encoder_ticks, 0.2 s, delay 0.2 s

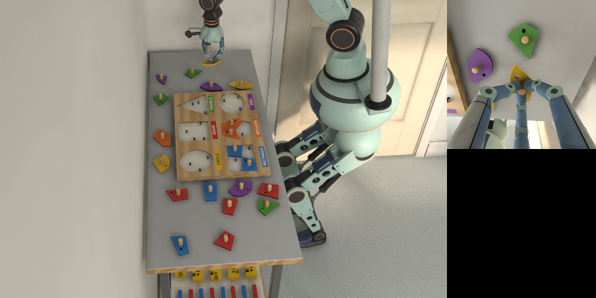R joints 25 26 106 7 38 85, 411 -208 822, 0 -1 -100, -43 -90 0, 8, tips 0 -11 147, 11 7 147, -11 6 147. Torso joints 198. Base. Camera 568 1567 1952, -9 -74 -67, -99 11 1
2336,2349,3256,2125,2477,3015,8,0,-11,147,11,7,147,-11,6,147,198,0,0,2048

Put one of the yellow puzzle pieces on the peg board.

2195,2312,3300,2090,2464,2916,0,0,-6,144,4,3,143,-3,2,143,198,0,0,2048
